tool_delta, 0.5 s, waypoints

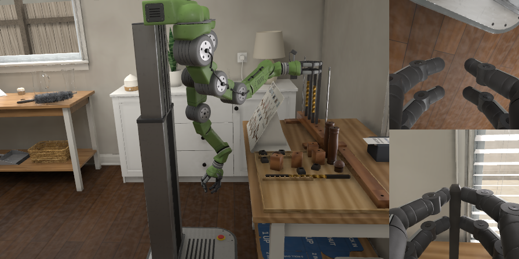R 591 274 1704, 100 0 -3, -3 0 -100, 6, tips 18 -9 146, 18 13 147, -18 11 146, -18 -11 146. L 29 943 1763, -36 93 2, -91 -34 -24, 20, tips 18 18 146, 18 -18 146, -18 -18 146, -18 18 146. Base. Camera 1402, -2 31 95, 100 5 0

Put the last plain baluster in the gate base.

R487494499500501497494t500530482i500457470m500460471r500539473 L500500500500500500500t500500500i500500500m500500500r500500500
